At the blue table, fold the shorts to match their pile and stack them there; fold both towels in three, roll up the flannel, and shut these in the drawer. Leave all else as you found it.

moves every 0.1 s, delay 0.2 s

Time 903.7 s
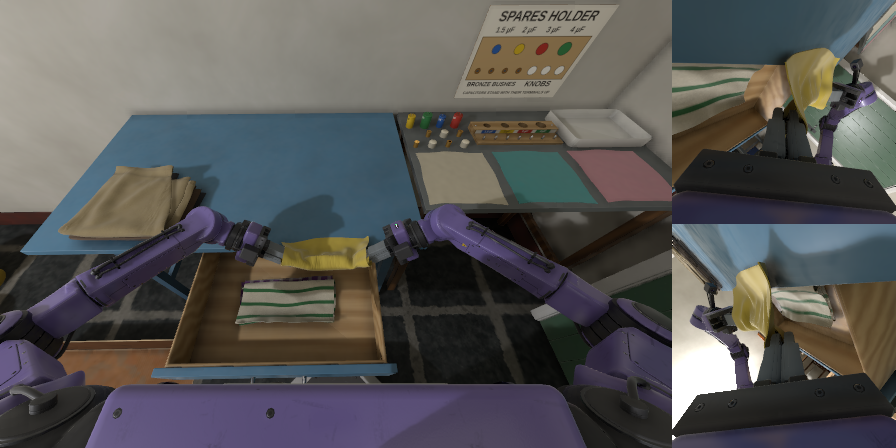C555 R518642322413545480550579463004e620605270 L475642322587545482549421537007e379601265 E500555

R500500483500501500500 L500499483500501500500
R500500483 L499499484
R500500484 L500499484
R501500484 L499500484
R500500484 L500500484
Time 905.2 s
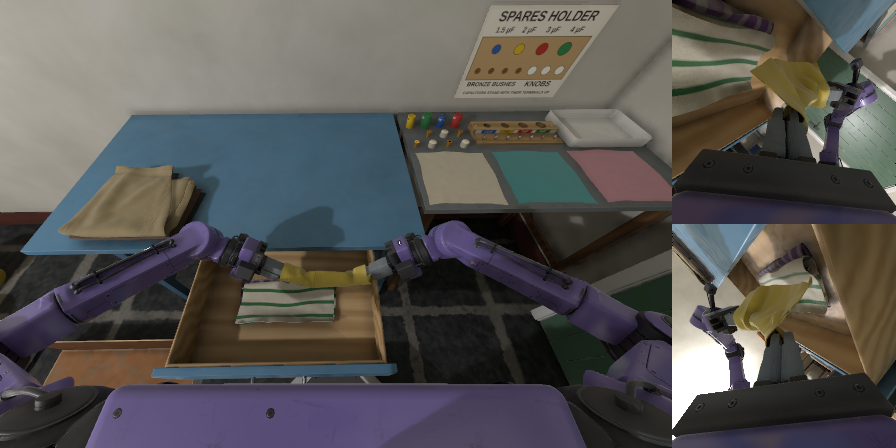C555 R518642311413545481549579463004e625602264 L475642311587545481549421537007e375596259 E500555

hold
hold
hold
hold
hold
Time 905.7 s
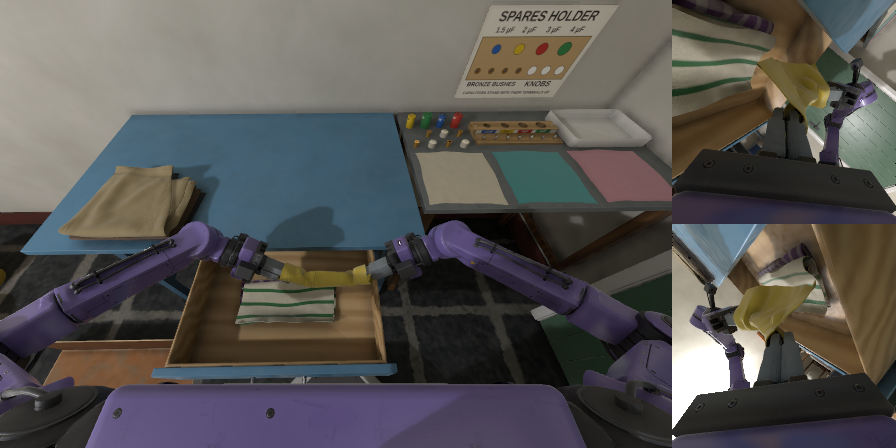C555 R518642311413545481549579463004e625602264 L475642311587545481549421537007e375596259 E500555

hold
hold
R500500505 L500500505500500501500
R500500510 L500500510
R500500514 L500500514
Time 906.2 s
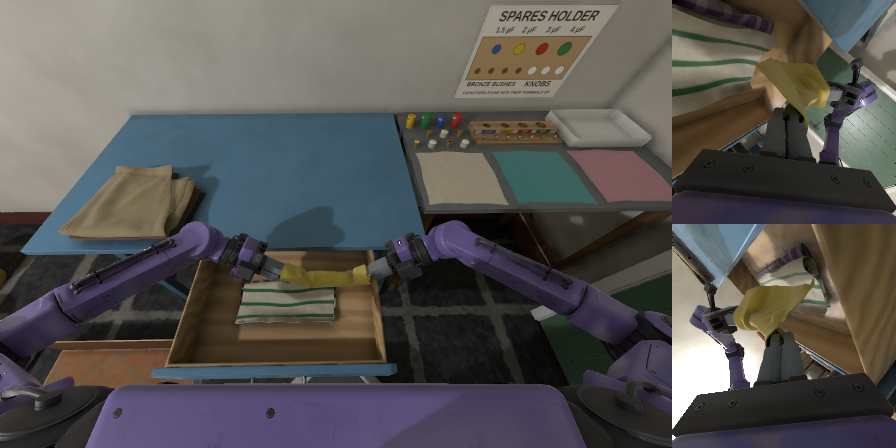C555 R518642311413545481549579463004e625602264 L475642311587545481549421537007e375596259 E500555

R500500515500500499500e494506507 L500500515499500501500
R500500515 L500500514
R501500514 L500500514
R501500514 L500500514
R501500515 L500500515500500501500e507508508
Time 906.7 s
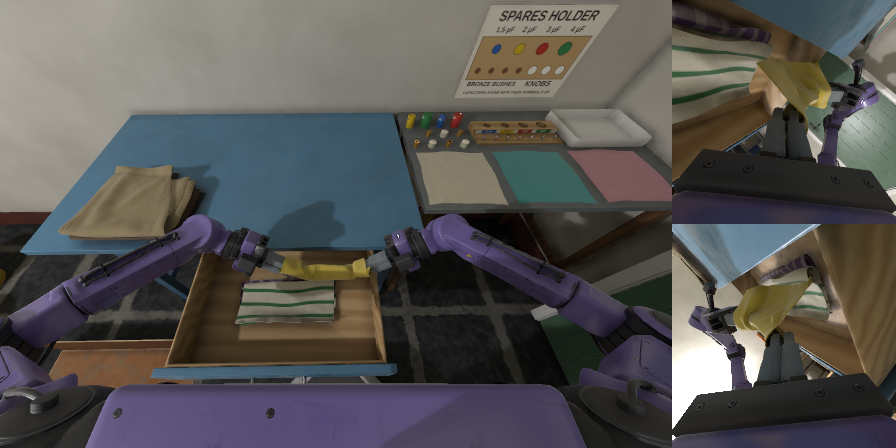C555 R518642316413546481550578463004e622603266 L475642316586546480550422537007e377598262 E500555

R500500515500500499500 L500500515
R500500515 L499500515
R500500515 L500501515
R500500516 L500500516
R500500516 L500500517
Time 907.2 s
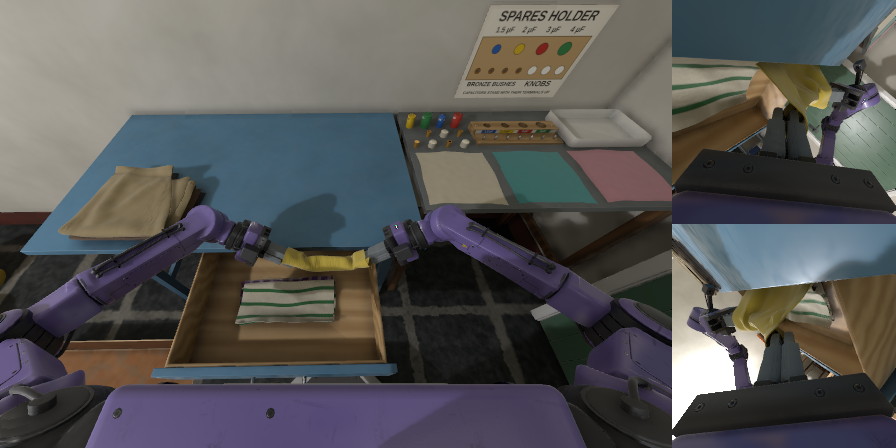C555 R518642322414547480551578463004e620604270 L475642322586547480551422538007e380601266 E500555

R500500517 L500500517501500501500
R500500517 L500500517
R500501517501500499500 L500500517
R500500517 L500500517
R500500517e490504509 L500500517
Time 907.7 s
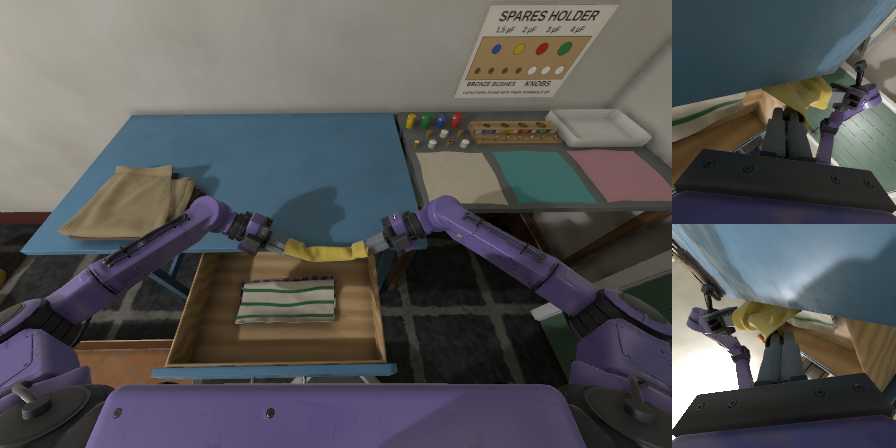C555 R518642329414547480551578463004e617605274 L475642329586548480551423537007e383603271 E500555

R500500517 L500500517
R500500517 L499501517
R500500517 L499501517501500501500
R500500517501500499500 L499500517
R500500517502499500500 L500500516502501500500e510505510
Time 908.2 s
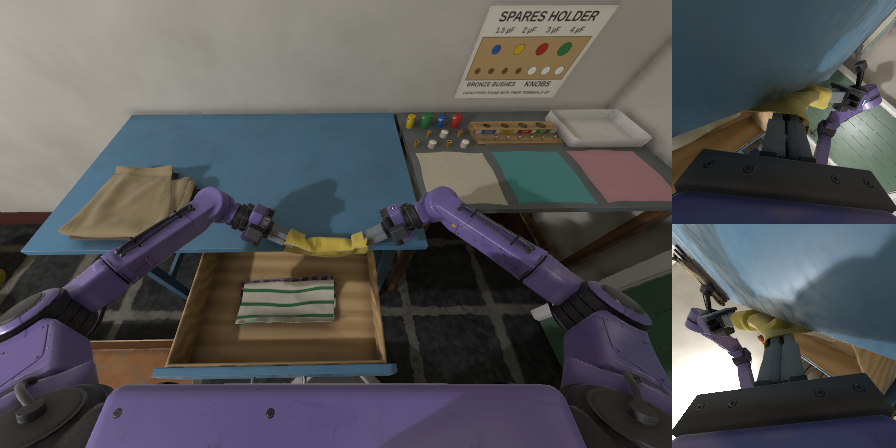C555 R518642337414547480551578464004e613607278 L475642337586548480551423537007e386604275 E500555

R500500516503498500500 L500500516502501500500
R500500516503498500500 L500500516503502500500
R500500516503498500500 L500500516503502500500
R500500516503498500500 L500500516504502500500
R500500516504498500500 L500500516504502500500
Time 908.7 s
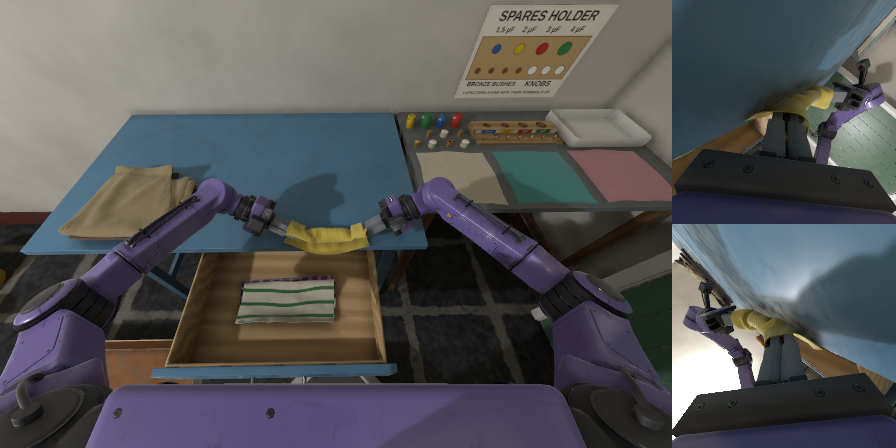C555 R518642344415548480552579467004e608606283 L475642344585548480552422534007e391605280 E500555

R500500516504498500500 L500500516504502500500
R500500516504498500500 L500500516503502500500
R500500516503498500500 L500500516503502500500
R500501515503498500500 L500501515503502500500
R500500511 L500500511
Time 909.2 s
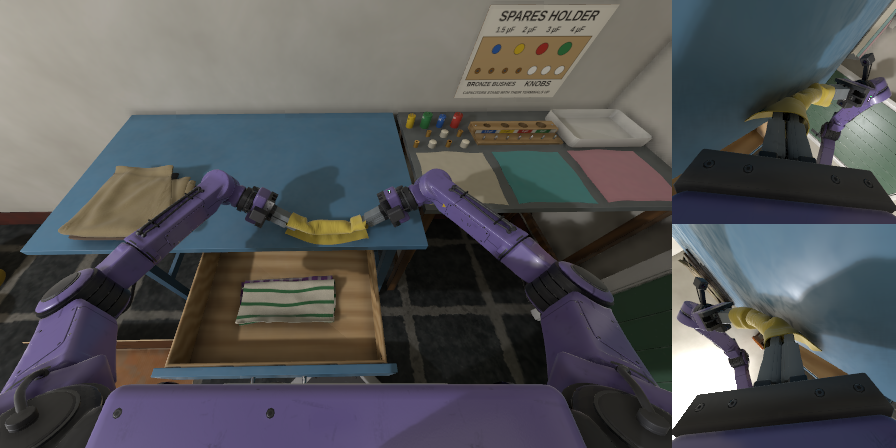C555 R518642350415549480553580472004e604606288 L475642350585549480553420528007e395605285 E500555

L500500505502501500500
hold
hold
hold
hold
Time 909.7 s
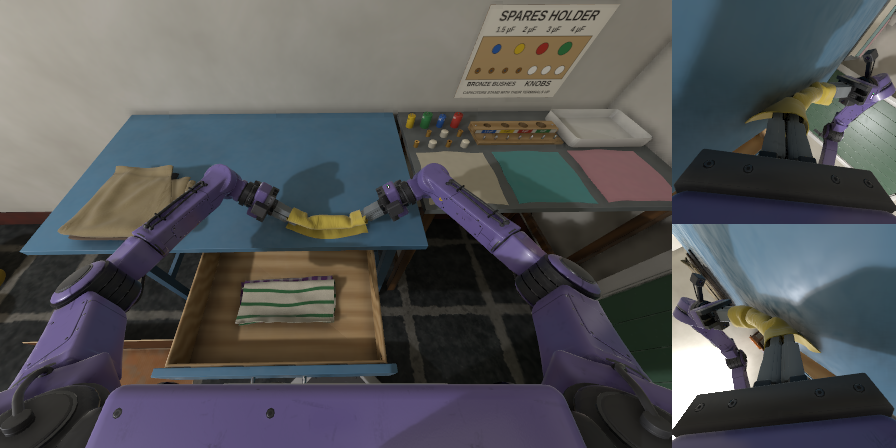C555 R518642355415549480553581476004e600605290 L475642355584550480553419524007e399605288 E500555

hold
hold
R500500500 L499500501
hold
hold
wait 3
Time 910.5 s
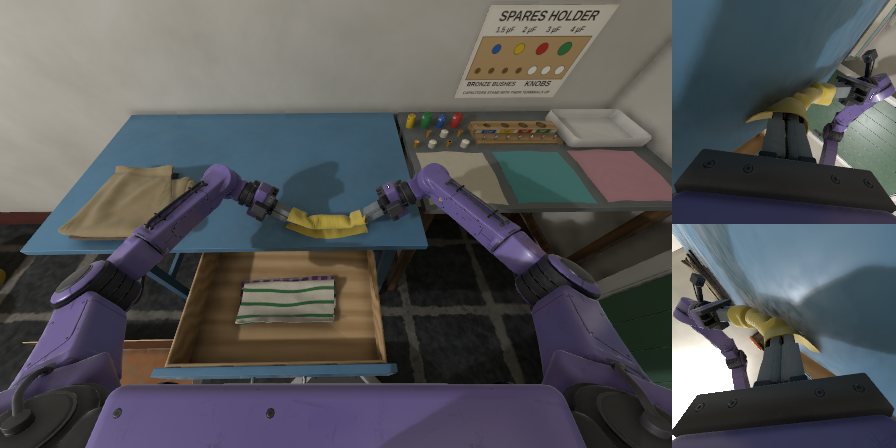C555 R518642355415549480553581476004e600605291 L475642355584550480553419524007e399605288 E500555

hold
R501500501504497501500 L500500501503502499500
R501500502508495502500 L499500501507505498500
R501500502511493502500e495505500 L499500502511507498500
R501500502512493502500 L499500501512507498500
R501501502512492502500 L499500501512507498500e504505500
R501501502511493502509 L499500501511507498507
R501500502508495502500 L499500502508505498500
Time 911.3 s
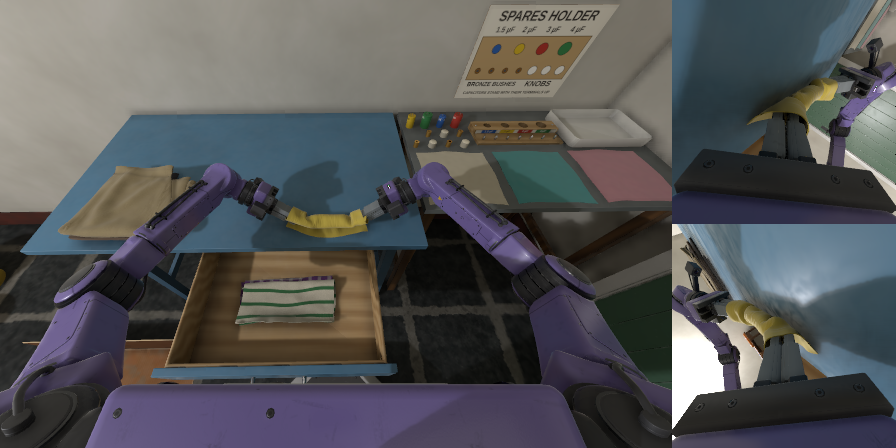C555 R519642355416550479553584488004e599607291 L475642355584550479553416512007e399605288 E500555

hold
hold
hold
hold
hold
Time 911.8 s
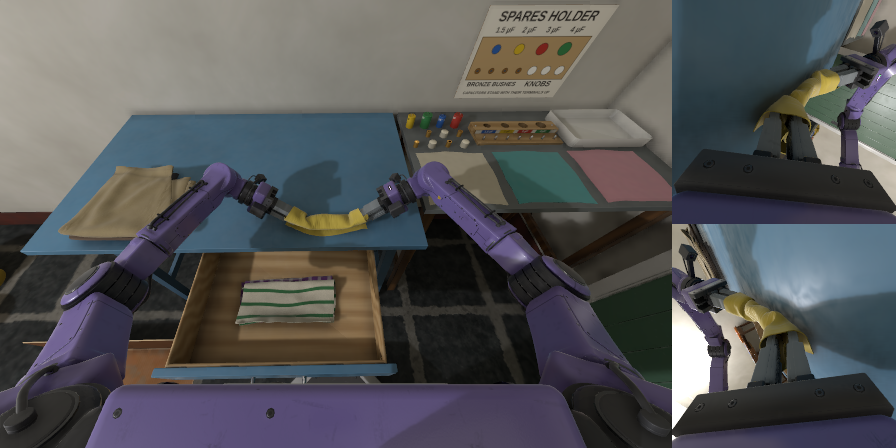C555 R519643356416550479551586500013e598607291 L475643356584550479551414500014e401607288 E500555

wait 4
R502499500 L497499500
R505497501 L495497501
R507496501 L493496501
R508495502 L493495502
R507495502 L493495501
R507495502 L492495502
R507496502 L492496501
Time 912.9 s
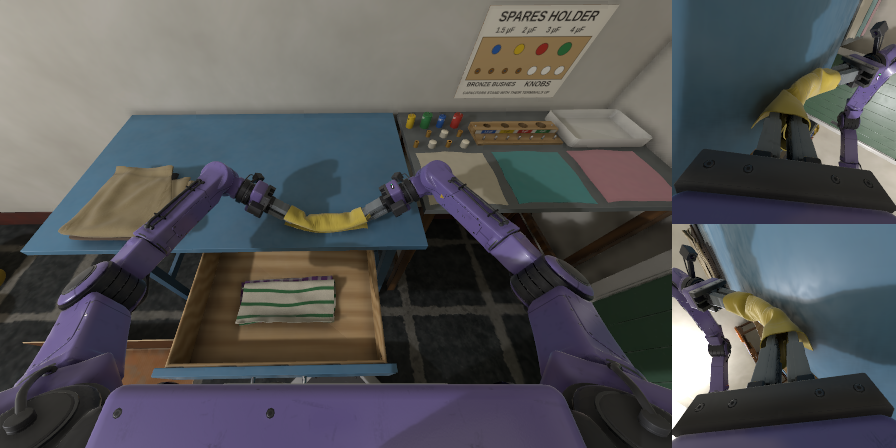C555 R521642357416550479551586500013e599607291 L473642356584550479551414500014e400606288 E500555

R507496501 L492496502
R508496502 L493496501
R508495502 L493495502
R509495502 L492494502
R510494502 L490493503
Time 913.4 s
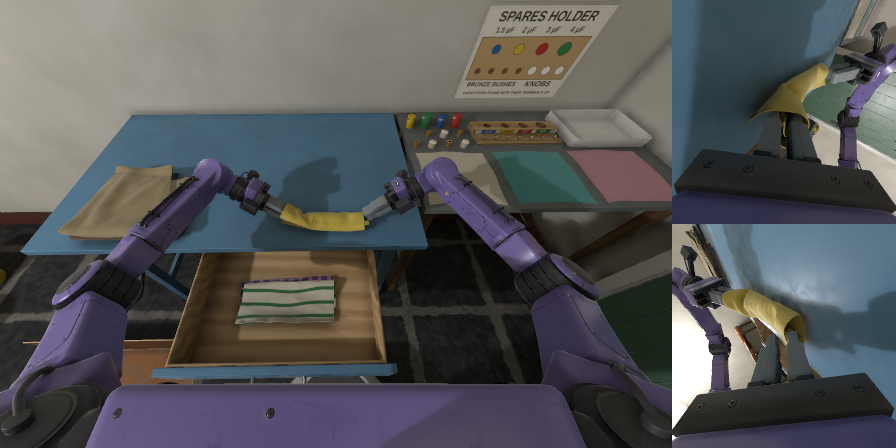C555 R524640357416550479551586500013e600605291 L469640357584550479551414500014e399604288 E500555

R511493503 L489493503
R512492503 L488493502
R512493503 L488493502
R512493503 L488493502
R511493503 L488493503
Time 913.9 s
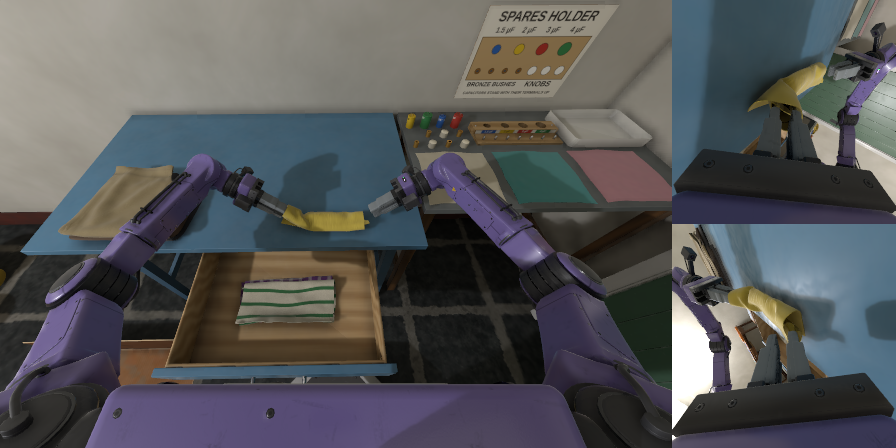C555 R528637359416550479551586500013e602604291 L465637358584550479551414500014e398603289 E500555

R511493502 L489493503
R508495502
hold
hold
hold
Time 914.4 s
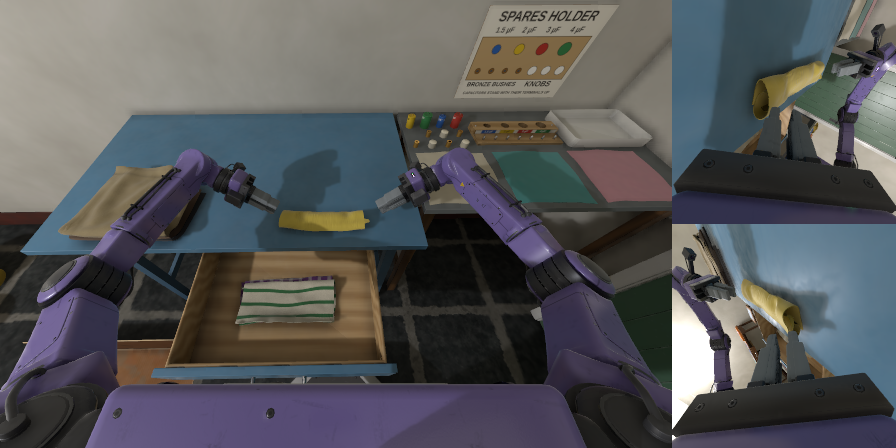C555 R533634360416550479551586500013e603602291 L461634359584550479551414500014e397601289 E500555

hold
hold
R499500499
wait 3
R497499499496505498505 L501498499495495502505
R494497499491510496511e506501495 L502497499491489504510
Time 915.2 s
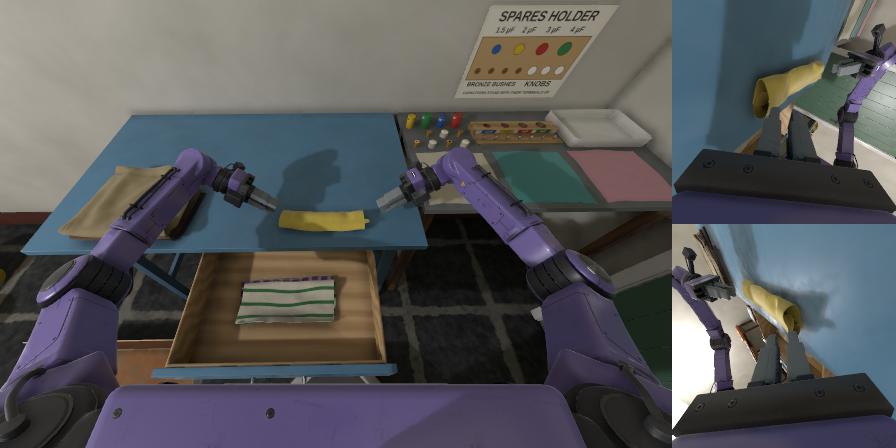C555 R533634360416550479551586500013e603602291 L460634359584550479551414500014e397601289 E500555

R492496499487515495500 L502496498487485505500
R492495499486516494505 L502496498487484505506e487498488
R492496499486517494500 L502496499486484505500e489497490
R492496499486517494505 L502496499486484506505e489495491
R493496499487517495500 L502495500486484506500e489493491
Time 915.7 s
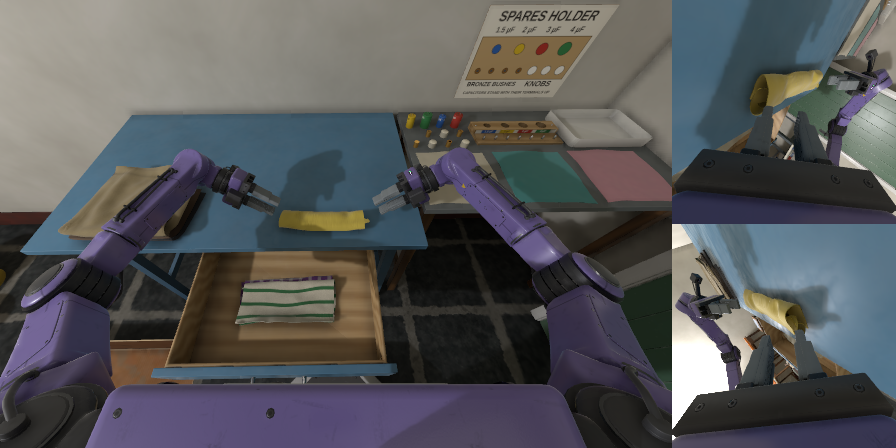C555 R531633359416552485554582482029e606601289 L461633359584552485554418518030e393599286 E500555

R493496499487516495505 L502496499487484506505
R492496498487516495500 L502496499487484505500
R492497498486516494506 L502496499486484505505
R492496499486516494500 L501496499486484505500
R493497499486516494506 L502496499486484505507
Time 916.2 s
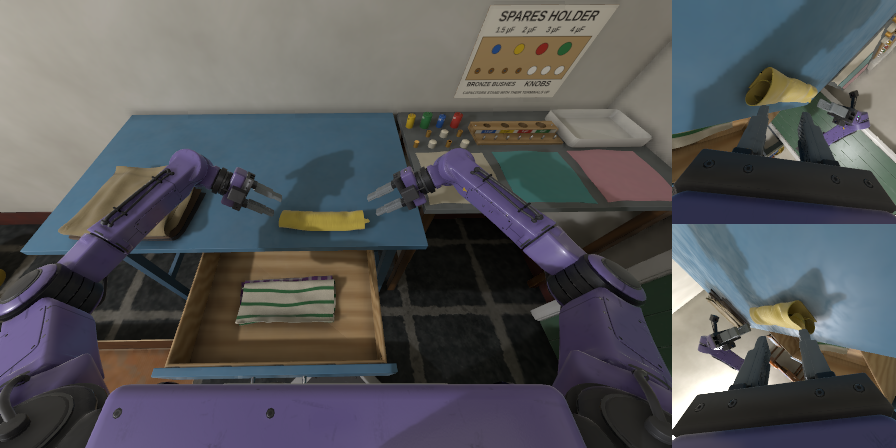C555 R528632359418556493553573456039e610598287 L462632359582557493553428544040e388597283 E500555

R492499499486515496500 L503499499486485505500
R491502498486515497507 L505502499486486503507
R490504498485514498500 L506504500485487503500
R490504499485514498507e497500503 L506505500485488502506
R490504499485514498500e497498504 L507505500485488502500
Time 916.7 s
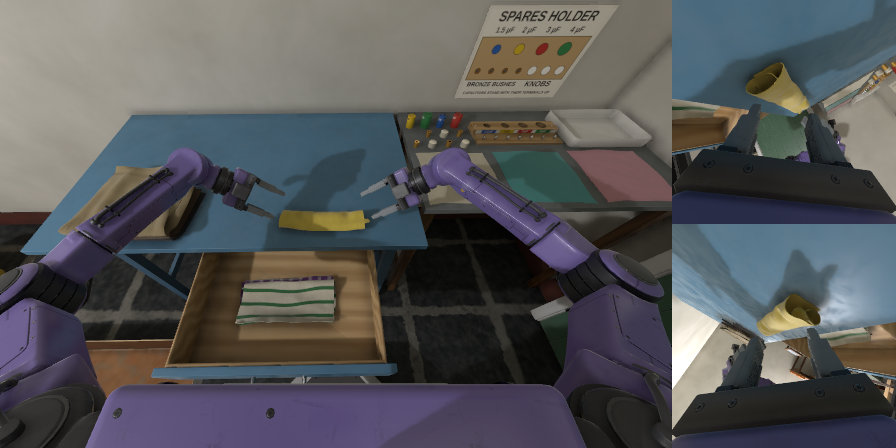C555 R524631359422562500543555429058e612595287 L463630358578562500544445571059e386593282 E500555

R490505499485514498506e497499503 L507505500485488502507
R490505498485514498500 L507505500485488502500
R490505498485514498507 L507504500485488502507e503500503
R490505498485514498500 L506505500485488502500
R490504499485513498507 L507505499485488502507
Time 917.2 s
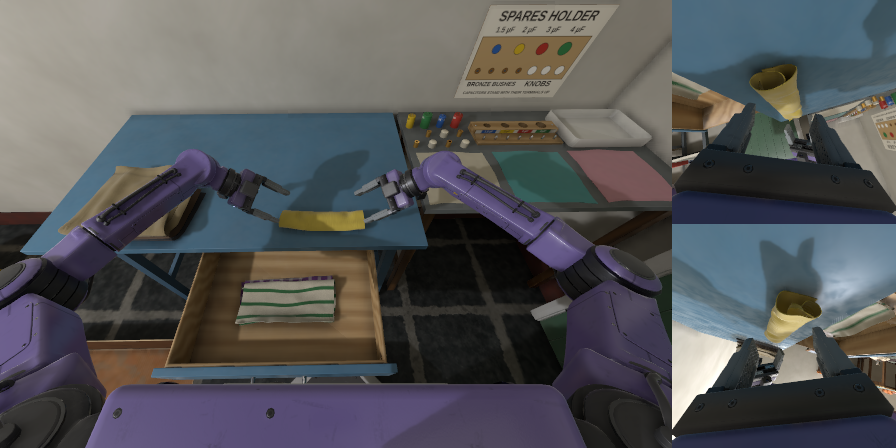C555 R520633358424565502528536411071e611594289 L466633358576565500530464588072e387592283 E500555

R490504499485513498500 L507505500485488502500
R490504499485514499507 L507504500485488502506
R491505498485514498500 L506504500485488502500
R491506498485513499500 L506506500485488502500
R490513499489509499500 L508513499490492502500
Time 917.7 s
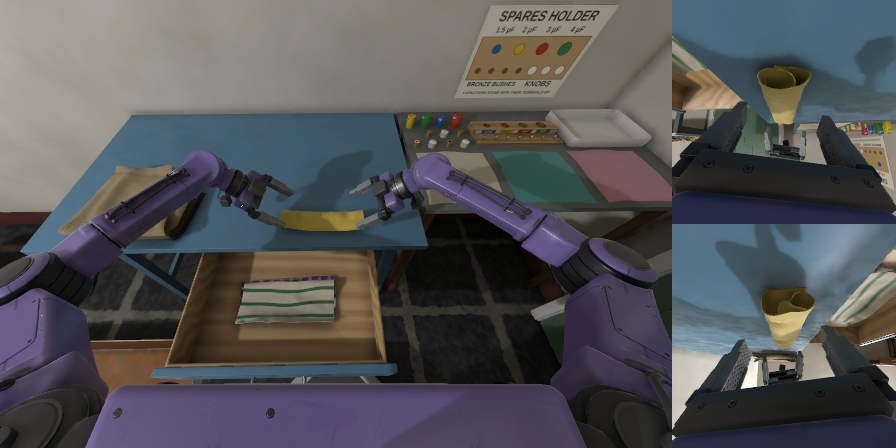C555 R515635357426567502509514401093e609591291 L469635358574567499514486598092e388591285 E500555

R490519500 L509519500495496501500
R492518500e493510502 L507517499
L504510500
hold
L500500499500500500500
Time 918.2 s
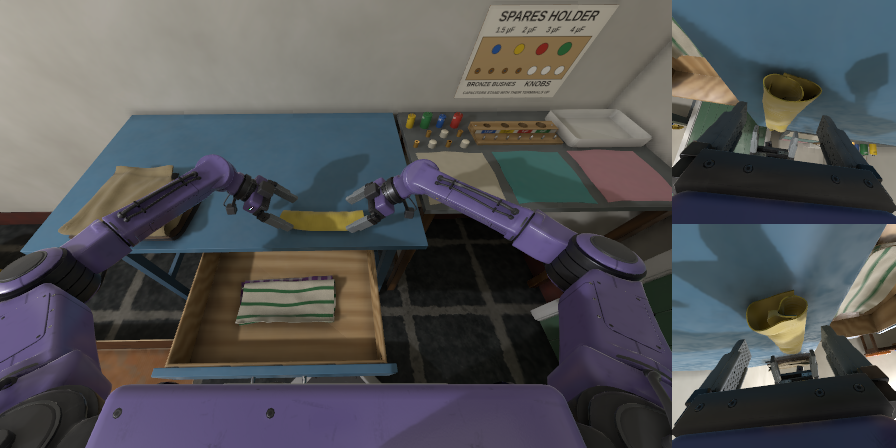C555 R511641357427568502497499400092e606592293 L472640358573568497504500600092e390592287 E500555

hold
R500500500500500500497 L500501500500500500497
R500504500 L501504500
R500507499501501500497 L501508500500500500497
R499511498 L501510499
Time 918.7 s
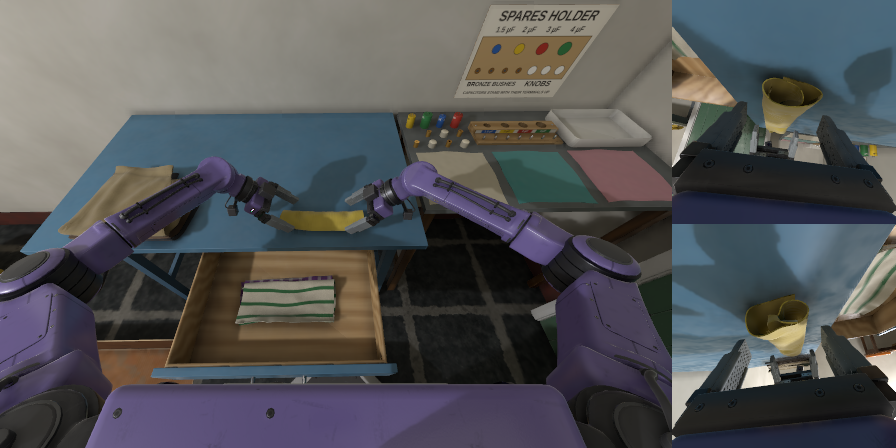C555 R511641357427568502497500400089e606593293 L472641358573568497504500600089e391592287 E500555

R499511498 L501511500e503507500
R499508499 L501508499e503507500
hold
hold
R500500499500500499491 L500500500500500500491
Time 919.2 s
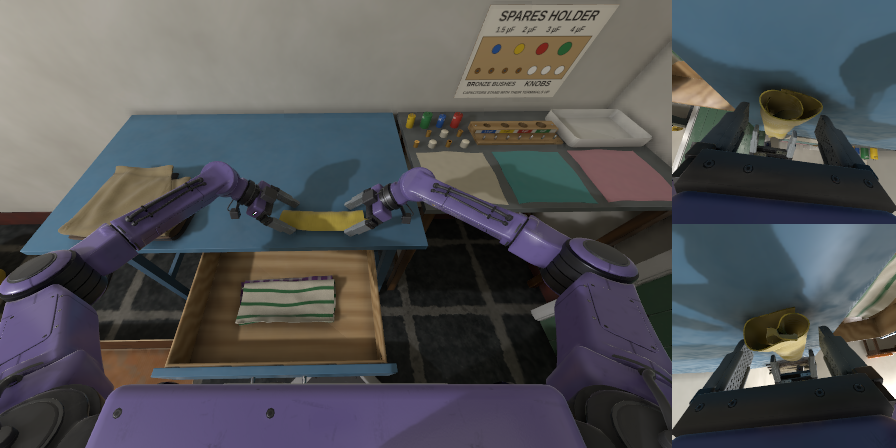C555 R511645356427568503496501400086e606594292 L473645358573568497504500600086e391594287 E500555

hold
L500500500
hold
R500500500500500500491 L500500499500500500491
hold
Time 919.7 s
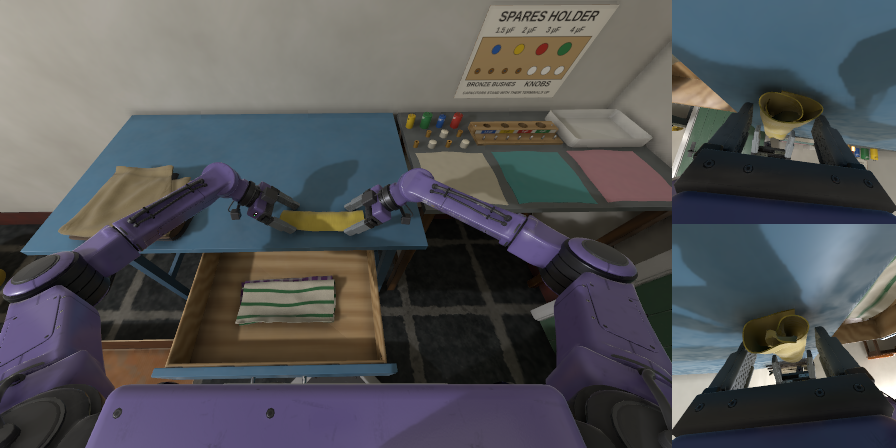C555 R511645356427569503496501400077e605594293 L473645358573568497504500600077e392595287 E500555

R500500499500500500492 L500500499500500500492
L500500499
hold
L500500499
hold
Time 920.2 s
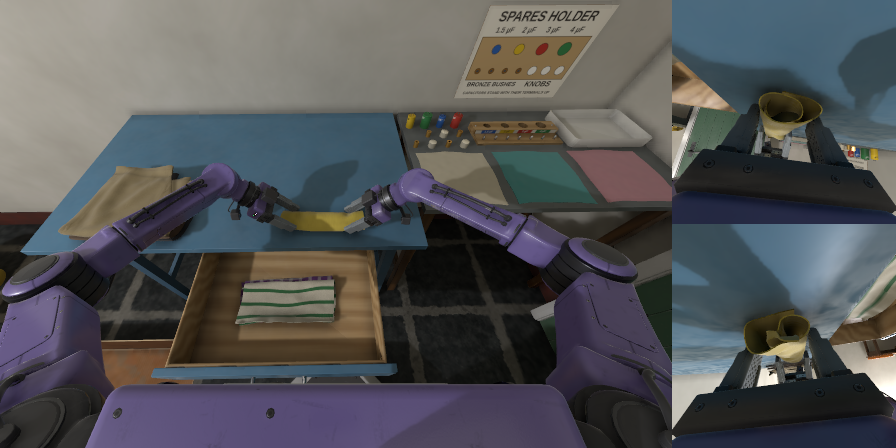C555 R511645356427569503496500400061e606594292 L473645358573568497504500600060e391595287 E500555

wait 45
R500500500500500500492 L500500500500500500494
L500500501
R500500502500500500496 L500500502500500500493
L500499503
R500500503500500500494 L500499503500500500495
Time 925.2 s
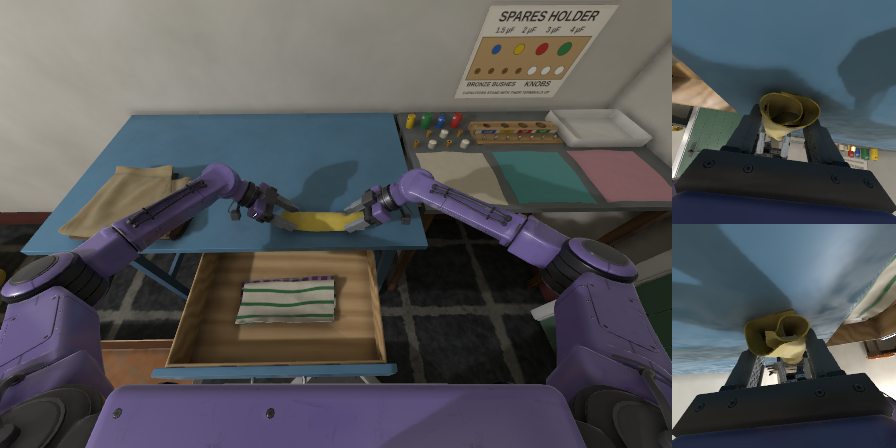C555 R511645356427569503496500400053e606594292 L473645358573568497504500600054e391595287 E500555

R500499503 L500499503
R500499504500500500495 L500500503500500500495
R500499503 L500500503
R500500503500500500495 L500500503500500500495
R500500503 L500500503
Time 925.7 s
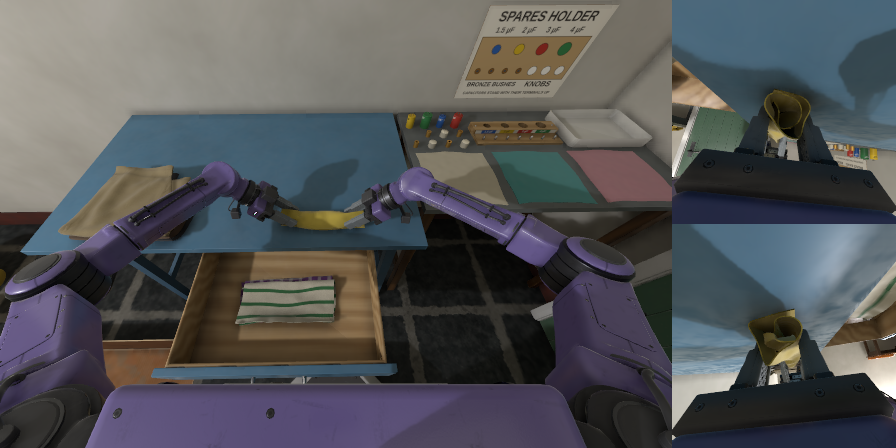C555 R511645357427569503496500400038e605594293 L473645359573568497504500600038e392595288 E500555

R500499503500500500496 L500500503500500500496
R500499503 L500499503
R500499503500500500496 L500499503500500500496
R500499503 L500499503
R500499503500500500496 L500499503500500500496
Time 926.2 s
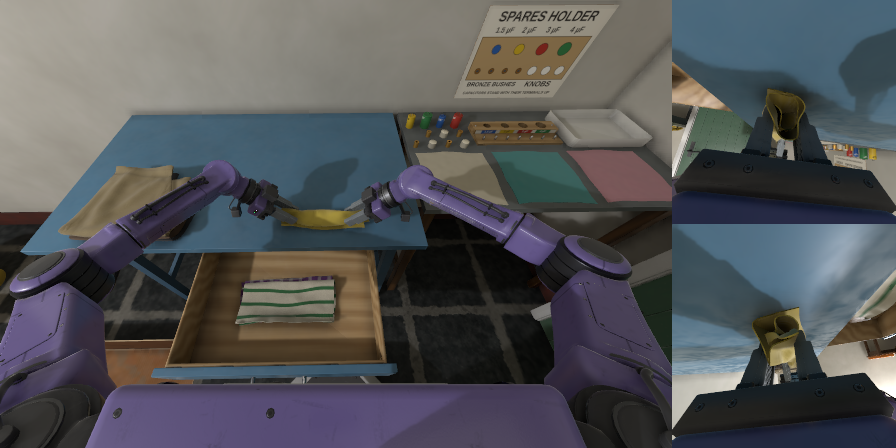C555 R511645359427569503496500400029e604594294 L473645360573568497504500600029e393595289 E500555

R500499502
R500499502500500500495 L500498502500500500496
R500499502 L500499502
R500499503 L500498503
R500499502
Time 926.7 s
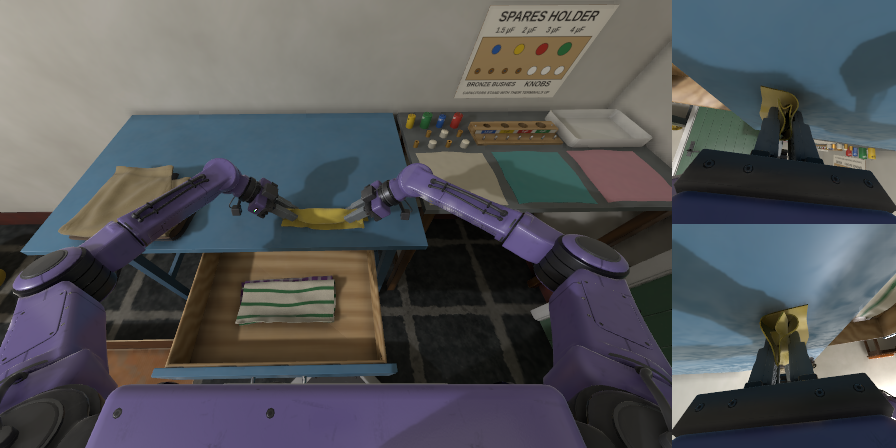C555 R510645360427569503496500400017e603594294 L473645361573568497504500600017e394594289 E500555

hold
hold
hold
R500499500505500500500 L500500499505500500500
R500499500510500500500 L500500499510501500500
R500499499514499500500e510505491 L500500499514501500500
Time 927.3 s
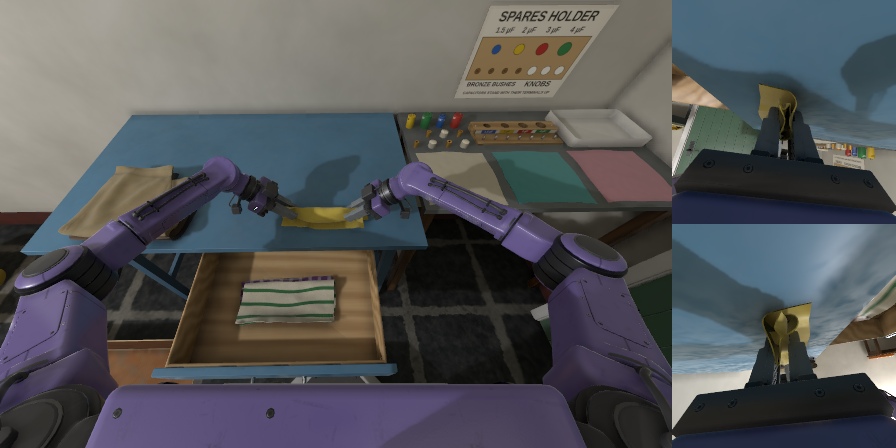C555 R510644361427569503496500400017e603594295 L473644362573568497504500600017e394594290 E500555

R500499499515499500500 L500499500515501500497
R500499500515498500500 L501499500515501499509
R500500500514498500497 L500499500515501499508
R500499500514498500509 L500499499515501499500
R500499500514499500500 L500499499515501500500
